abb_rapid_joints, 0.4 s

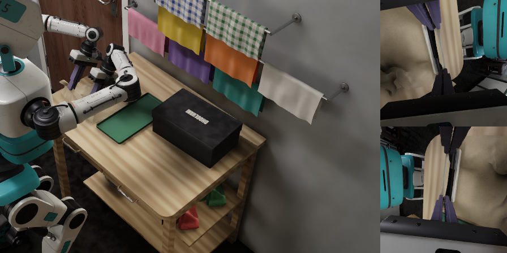R joints 94 13 -102 77 126 -94 -25, 368 -31 52, -55 3 -84, 84 -5 -55, 7. L joints 89 24 -93 82 117 -105 -31, 376 110 61, -54 3 -84, -84 4 54, 2. Torso joints 278. Base. Camera -542 -1353 1480, 55 46 -70, 69 -72 7
T_ROB_R: MoveAbsJ [93.9,13.4,-102.2,77.1,126.4,-94.0,-25.5], vmax, fine, tool0;
T_ROB_R: g_MoveTo 6.8;
T_ROB_L: MoveAbsJ [88.9,23.6,-92.5,82.4,116.6,-105.1,-31.3], vmax, fine, tool0;
T_ROB_L: g_MoveTo 2.1;
Set_torso [278.0];
Set_base [0.0,0.0,0.0];

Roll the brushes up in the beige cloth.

T_ROB_R: g_MoveTo 6.4;
T_ROB_L: MoveAbsJ [88.9,23.6,-92.5,82.3,116.6,-105.2,-31.3], vmax, fine, tool0;
T_ROB_L: g_MoveTo 0.0;
Set_base [-0.2,-0.1,0.0];
